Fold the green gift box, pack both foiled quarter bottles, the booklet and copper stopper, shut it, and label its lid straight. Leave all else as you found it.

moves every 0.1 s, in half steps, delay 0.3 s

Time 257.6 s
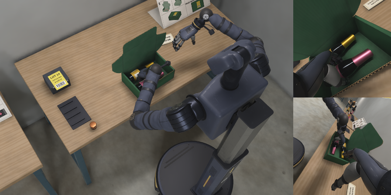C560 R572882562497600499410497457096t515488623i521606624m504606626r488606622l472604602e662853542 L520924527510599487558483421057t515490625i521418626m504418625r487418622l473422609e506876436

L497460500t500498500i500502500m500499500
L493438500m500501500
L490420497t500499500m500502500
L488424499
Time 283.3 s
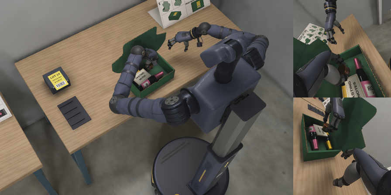C560 R564899572486599502402486511082t515498624i524595626m507596625r490540566l478539560e670852544 L527897543500600499436500423030t515477624i524433625m506431625r490457556l478458551e484855451

L503568512i498507498
L494570505
L495568504
L496556502
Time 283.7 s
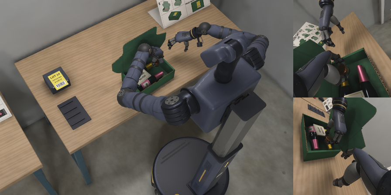C560 R564899572486599502402486511082t515498624i524595626m507596625r490540566l478539560e670852544 L532909550500600499436500423030t515477624i524433625m506431625r490457556l478458551e492859458

L499540502
L499526502
L498520499
L500510497500498500500
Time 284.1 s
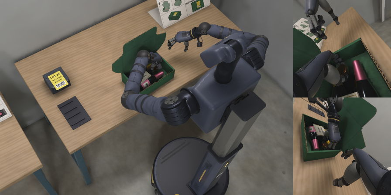C560 R564899572486599502402486511082t515498624i524595626m507596625r490540566l478539560e670852544 L531922551500600500436500423030t515477624i523433625m506431625r490457556l478458551e496863458

hold
L500500500
hold
Lt500487497i499506499m500507498
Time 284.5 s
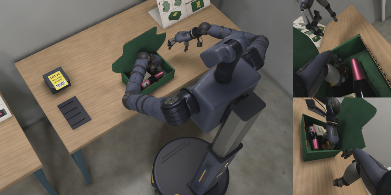C560 R564899572486599502402486511082t515498624i524595626m507596625r490540566l478539560e670852544 L531924551500600500437500423030t515477624i523433625m506431625r490457556l478458551e497864458

Lt500496499i500502499m500502499
Lt500501500i500499500m500499500
Lt500502500i500498500m500498500
Lt500503500i500497500m500497500
Lt500504500i500496500m500496500
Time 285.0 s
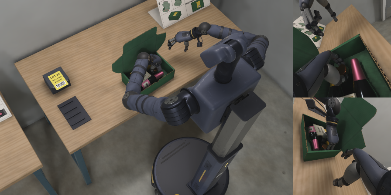C560 R564899572486599502402486511082t515498624i524595626m507596625r490540566l478539560e670852544 L531924551500600500437500423033t515479624i523431625m506430625r490457556l478458551e497864458

Lt500506500i500492500m500492500r500502504l500500503
Lt500504500m500491500l500501503
Lm500491500r500502507l501502506
Lr500500504l500501503
L503494502m501495500r500500504l500500503
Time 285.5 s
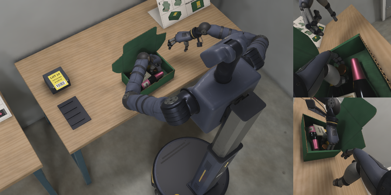C560 R564899572486599502402486511082t515498624i524595626m507596625r490540566l478539560e670852544 L531925551500600500437500422043t515483624i523425625m506426625r490458558l478459552e497864458

L504480501r500500502l500500502
L506462499r500500502
L505446496r500500502
L505434494l500500501
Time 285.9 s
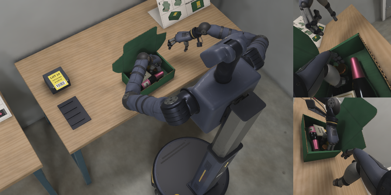C560 R564899572486599502402486511082t515498624i524595626m507596625r490540566l478539560e670852545 L531924551500600500437500422048t515485624i523422625m506421625r490459564l478460557e496864457

L504428488m500501500r500501501
L501426486m500503500e469472494
L500440487m500504500l501501501
L499458492
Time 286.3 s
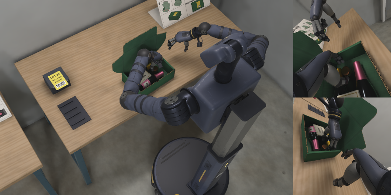C560 R564899572486599502402486511082t515498624i524595626m507596625r490540566l478539560e670852544 L532912549500600500437500422049t515485624i523422625m507418625r490459566l478460559e491860456

L501478496
hold
hold
hold
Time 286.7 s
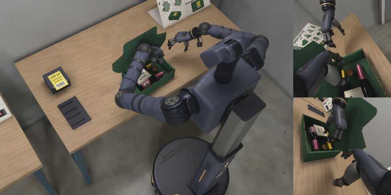C560 R564899572486599502402486511082t515498624i524595626m507596625r490540566l478539560e670853544 L532900547500600500437500423048t515485624i523422625m507422625r490460566l479461560e487856456

Li500498500
Lt500506502i500492502m499496501r500501505l500500501
Lt500516501i499482501m499486501r499498526l501502514
Lt500523500i498480500m498477501r496472550l499490538
Lt500521497i498482497m498477499r497442549l493459546
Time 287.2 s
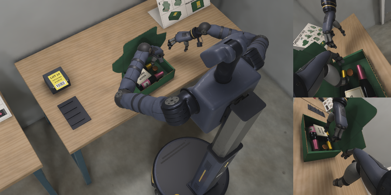C560 R564899572486599502402486511082t515498624i524595626m507596625r490540566l478539560e670853545 L532900547500600500437500423051t515486625i523419626m507421625r490461567l479461560e487856456

Li499489497r499442528l491438528
Lr501466507l494449506
Lr501484498l499472494
Lt500501500m500499500r500490498l501490495
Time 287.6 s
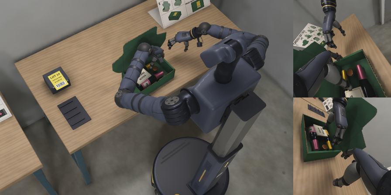C560 R564899572486599502402486511082t515498624i524595626m507596625r490540566l478539560e670853545 L532900547500600500437500423096t515511623i521396625m504396626r487411624l473425609e488856456

Ll500495497
Ll500497498
Rt500498500i500502500r500499501
Rt500495500i499506500m499503501r500498515l501498506
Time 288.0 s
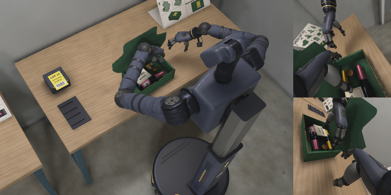C560 R564899572486599502402486511082t515498624i524595626m507596625r490540566l478539560e670853545 L532900547500600500437500423096t515513623i521394624m504394625r488394622l473399604e488856456

Rt500492499i498506499m498507500r498512541l501502528
Rt500492499i498506499m498509500r496545553l497527546
Rt500494499i498506499m498508500r497560539l492556538
Rm499504500r499552514l492560514
Rr501527500l496537497
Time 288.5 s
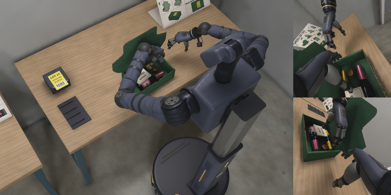C560 R564899572486599502402486511093t515492624i522601625m505600626r489543596l481537579e670853545 L532900547500600500437500423096t515512623i521394624m504394625r488393622l473399604e488856456

Rr501512498l500517494
R502494501t500509502i500495501m500495500r500497499l501486504 L498500496t500495501i500510502m500505500r500505500l499505503
R509470502500508503500t500516502i500488501m500488500r500490499l501492504 L489496482500494493500
R515444504502518504500t500515501m500488500r500489500l501491504 L478494466501486486500t500495501i500509501m500505500r500505500l500505502
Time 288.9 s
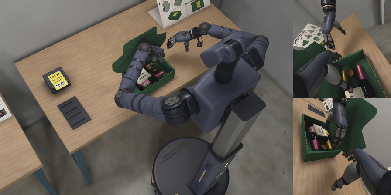C560 R564899572486599502402486511096t515488623i521604625m504606625r487603623l471600605e670853545 L532900547500600500437500423096t515512623i521394624m504394625r488393622l473399604e488856456

R518418503504524505500t500511500i500493499m500488500r500489500l500492500 L469492449502480481500t500493500i500505500m500505500r500504500l500505502
R512402504504528508500t500509499i500493499m500488500r500488500l500489500 L463488437501476476500i500504500m500505500r500505500l500505502
R489402504504528508500t500511500i500490500m500488500r500489500l500489500 L458488433502474474500t500495500i500505500m500505500r500505500l500506501
R461410505502524507500t500511500i500489500m500488500r500488500l500490500 L458490433502474474500t500494500i500505500m500505500r500505500
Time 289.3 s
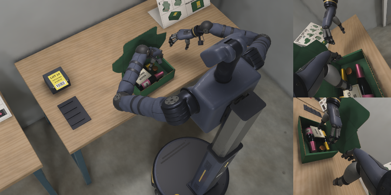C560 R566891573484599504403483520075t515503625i521592626m504594625r488594622l473590609e675848544 L529899542507600501443505418090t515507624i521405626m504399625r488398622l473406608e483859446

R432422504502518504500t500511500i500489500m500488500r500488500l500495500 L458492436501476473500t500494500i500505500m500505500r500505500l500504500
R415434503500514503500t500509500i500489500m500488500r500488500l500496500 L457492437501476473500t500494500i500505500m500505500r500505500l500504500
R409440501500512503500t500509500i500488500m500495500r500495500l500496500 L457492437501476473500t500494500i500505500m500505500r500505500l500505500
R410442500503512502500t500503500i500494500m500494500r500495500 L456492442502476474500t500494500i500505500m500505500r500505500l500504500
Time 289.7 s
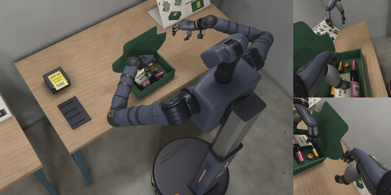C560 R561870574480597510410477537050t515515625i521581626m504579626r488579622l473574610e667848549 L520896527526596506462515409075t515499624i521411625m504406625r488405622l473414609e478861424

R411440498503512502500t500504500i500495500l500498500 L451494448502474474500t500495500i500505500m500505500r500505500l500504500
R411440498502512504500t500502499i500497499m500498499 L445494456501474473500t500495500i500505500m500505500r500505500l500504500
R410442500502512504500t501509498i500494499m500498499 L441496465501476473500t500495500i500505500m500505500r500505500l500504500
R410444497502512504500t500501500i501500500m500499500 L439498469502476474500t500496500i500505500m500505500r500505500l500504500e501482448
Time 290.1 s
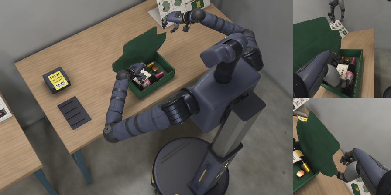C560 R541856575479597513415475546030t515524625i521569626m504570626r488570622l472570610e642850555 L511894514543589513484522404062t515491624i521417625m504412625r488411622l473419609e476858404

R411450485502514504500 L437498470502474474500t500496500i500505500m500505500r500505500l500504500
R414460468504514505500 L437496470502474474500t500496500i500505500m500505500r500505500l500504500
R426480439504514505500i500501500 L440496470501476473500t500496500i500505500m500505500r500505500l500504500
R440502417502514504500e429498474 L440496470501476473500t500496500i500505500m500505500r499505500l500505500
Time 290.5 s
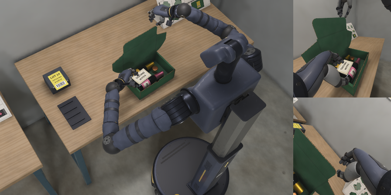C560 R521844574478596516420473554023t515529624i521566625m504567625r488568622l472570610e618845557 L498893507557579524508524403051t515486624i521423625m504418625r488417622l473425609e477854392

R449514409502512504500 L438496473502474474500t500496500i500505500m500505500r499505500l500505500
R455516411503510502500 L437492477501474476500t500496500i500505500m500505500r500505500l500505500
R464514425502510501500 L435490483501476476500t500496500i500505500m500505500r500505500l500505500
R474510445500508503500 L433486489502476474500t500496500i500505500m500505500r500505500l500505500
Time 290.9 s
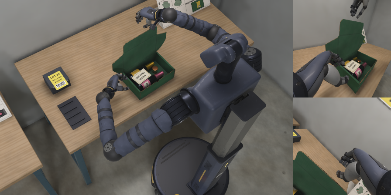C560 R505841560477595520427470561026t515526624i521567625m504567625r488568622l472570610e601844551 L485891501566565537531521407040t515482624i521429625m504424625r487424622l473430609e480853384

R486506472 L432484494502474474500t500496500i500505500m500505500r500505500l500505500
L431482495502474474500t500496500i500506500m500505500r500505500l500505500
L432482497502474474500t500496500i500506500m500505500r500505500l500506500
L435484496501476476500t500496500i500506500m500505500r500505500l500506500e493492502
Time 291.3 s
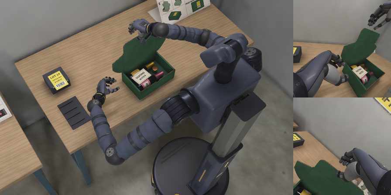C560 R498843545476595522432468565026t515526624i521567625m504567625r488568622l472570610e592845545 L470888498569551551552514416029t515477624i521436626m504431625r487430622l472437609e481854382

L445486496500480480500t500495500i500506500m500505500r500505500l500506500
L460490497501486486500t500495500i500506500m500505500r500505500
L481494498500492493500t500495500i500506500m500505500r500505500
Lt500495500m500505500r500505500
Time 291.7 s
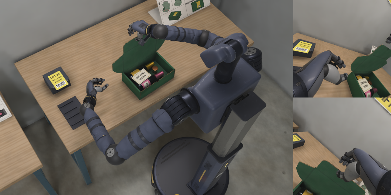C560 R498843545476595522432468566026t515526624i521567625m504567625r488568622l472570610e592845545 L455884497566538565569503427018t515472624i521443626m504437625r487436622l472444609e480853382

Lt499495500m500505500r500505500
Lt499495500m500505500r500506500
Lt500495500m500505500r500506500 B500500498
Lt500495500m500504500 B500500487
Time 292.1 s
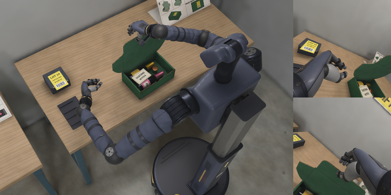C560 R498843545476595522432468565026t515526624i521567625m504567625r488568622l472570610e592845545 L451883497565534568572500431005t516466624i521449626m504443625r487442622l472447609e480853383

Lt500495500 B500500471
R505500504 L502500504t500495499i500503499m500501499 B500500459
Lt502485494i499509496m500504498 B500500459
Lt503477490i498513494m500507497 B500500472
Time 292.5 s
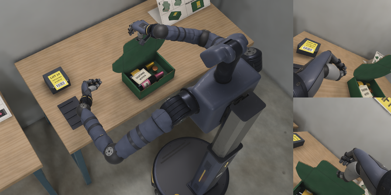C560 R501843547477595523433468567026t515526624i521567625m504567625r488568622l472570610e596845545 L452883501567534566571500429000t515461625i521449626m504449626r487449622l472447609e478853387

Lt502482492i499510495m500505498
R494498494 L497500494t502492497i500506498m500502499
R494500494 Lt501500499i501502499m500499500
Lm499500500
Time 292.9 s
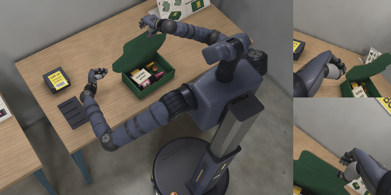C560 R514844558479595525441468574026t515526624i521567625m504567625r488568622l472570610e606845545 L461883517573535559563500422000t514456623i520449625m504451625r487449622l472447609e474853398

Lm500501500
hold
hold
hold
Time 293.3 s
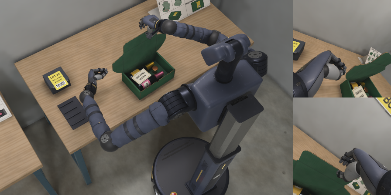C560 R512844557479595525440468573026t515526624i521567625m504567625r488568622l472570610e605845545 L460883515573534559563500423000t514458623i521449625m504450625r487449622l472447609e474853398

R502500504 L502500504
R507500508498502499500 L506500510500502500500
R507498508
R502498504
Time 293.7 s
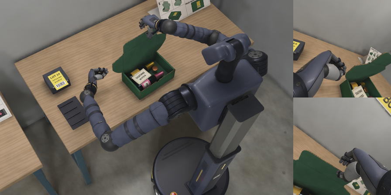C560 R512844557479595525440468573026t515526624i521567625m504567625r488568622l472570610e606845545 L460883515573534559563500423000t514459623i521449625m504451625r487449622l472447609e474853398

hold
hold
hold
R500514500
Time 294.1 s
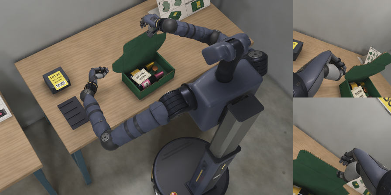C560 R513843558480595524441469574026t515526624i521567625m504567625r488568622l472570610e606845546 L460883517573535559562500422000t514459623i521449625m504451625r487449622l472447609e474853399

R500526500
R500534500 Lt501497500
R500534500
R500532500
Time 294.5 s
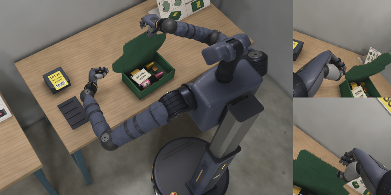C560 R513845558480595524441469574026t515526624i521567625m504567625r488568622l472570610e607847545 L460883516573534559563500422000t514459623i521449625m504451625r487449622l472447609e474853399

R500528500
R500516500
hold
Li500503499
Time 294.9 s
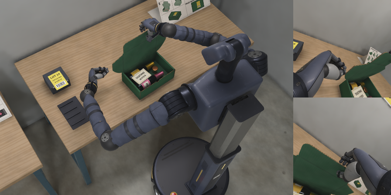C560 R513853558480595524441469574026t515526624i521567625m504567625r488568622l472570610e609851544 L460883516573534559563500422000t514458624i521449625m504450625r487449622l472447609e474853399

hold
Rt500504500i500496500m500496500r500495500l500496500
Rt500505500i500495500m500495500l500495500 Li499503499
Rt500505500i500495500m500495500r500494500l500494500
Rt500504500i500495500m500495500r500494500l500494500
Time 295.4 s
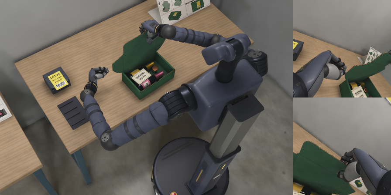C560 R513854558480595524441469574024t515527624i521567625m504566625r488567622l472569610e609851544 L460883516573534559563500422000t514458624i522449625m504450625r487449622l472447609e474853399

Rt500504500i500495500m500495500r500494500l500494500 Lt501497499
Rt500504500i500494500m500495500r500494500l500494500
Rt500505500i500494500m500495500r500494500l500494500
Rt500505500i500494500m500495500r500494500l500494500
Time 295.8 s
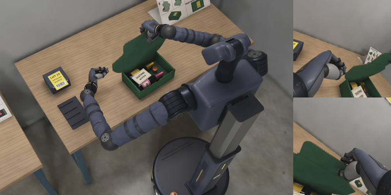C560 R513854558480595524441469574012t515533624i521560626m504559625r488559622l472561610e609851544 L460883516573534559563500422000t514458624i521449625m504450625r487449622l472447609e474853399

Rt500505500i500494500m500495500l501495499
Rt500506498i499496498m500499499r500495499l501498499 Lt501498499
Rt502520492i499491495m500497497l501497499
Rt504532484i499486492m501494496r501494497
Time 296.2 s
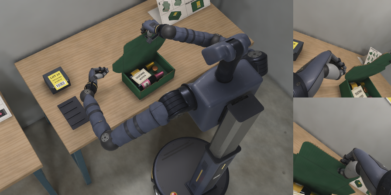C560 R513854558480595524441469574002t515536625i521553626m504553626r487553622l472556610e609851544 L460883516573534559563500422000t514458624i521449625m504450625r487449622l472447609e474853399

Rt505534482i499484492m501493496r501494497
Rt504534482m500492496r501493497l501497499
R500498500i497484492l501496499
Ri500483492r502493497
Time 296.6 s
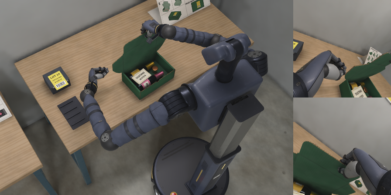C560 R513854558480595524440469574000t515539624i523551624m505552624r487552622l472555610e609851544 L460883516573534559563500422000t514459623i521449625m504450625r487449622l472447609e474853399

L502498501
hold
hold
R502498501
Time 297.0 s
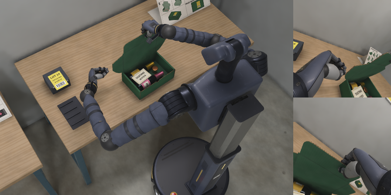C560 R513854558480595524440469574000t514539624i520551625m503552624r487552622l471555610e609851544 L460883516573534559563500422000t514459623i521449625m504450625r487449622l472447609e474853399

R503496502
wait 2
R500496500502502501500
hold
R506498494504502505500
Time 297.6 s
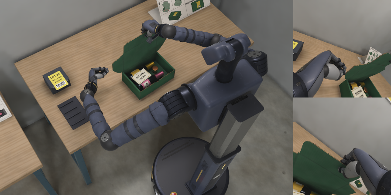C560 R513854558480595524440469574000t515539624i520551625m503552624r488552622l471554610e609851544 L460883517573534559563500422000t514459623i521449625m504450625r487449622l472447609e474853399

R514500483511502509500
R522504474515502513500
R527506469521502516500
R529510466522502517500e537526496
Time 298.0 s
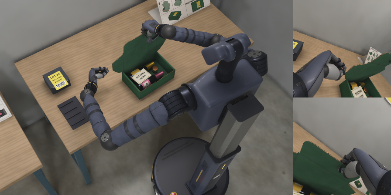C560 R514854557479594527441466573000t515539624i520551625m503552624r488552622l471555610e611853544 L460883517573534559563500422000t514459623i521449625m504450625r487449622l472447609e474853399

R529512466521502519500t504532483i499484492l502496499
R526512471521502519500
R520514477521502519500
R515516481521502519500
